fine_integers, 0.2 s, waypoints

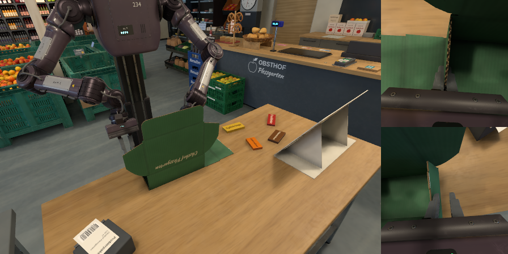R 455 -188 941, 34 0 -94, -2 -100 -1, 20. L 471 103 802, 33 -1 -94, -4 -100 0, 2. Base. Camera 1125 -273 1427, -75 40 -53, 50 86 -5
45515,-18782,94116,-30914,392,-5458,1993,47109,10326,80161,30911,-546,5278,244,0,0,0

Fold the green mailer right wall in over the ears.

45505,-18543,94031,-31002,473,-5466,2005,47129,10322,79793,30908,-566,5441,3,0,8,3
